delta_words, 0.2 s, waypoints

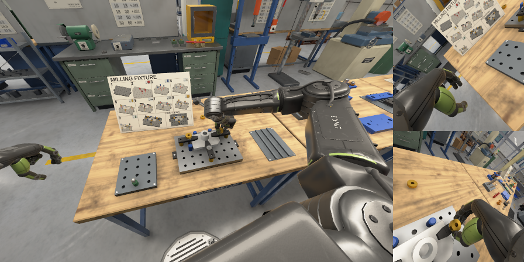R 122 480 469, 0 100 1, 70 0 71, 21, tips 11 26 123, 23 64 125, 5 61 124, -10 43 56, -22 42 51. L -488 408 220, 0 100 -1, -4 -1 -100, 39, tips 15 -20 124, 24 -74 125, 6 -74 125, -10 -40 66, -21 -39 59. Base. Head -23 46. Camera 569, 0 72 69, 100 0 0

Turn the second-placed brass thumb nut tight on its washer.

R right 0 tipaway 0 close 15t518534485i497480493m500486493r500500500l501499502 L right 0 tipaway 0 open 1t500500500m499500500r500500499l500500500 B500500500
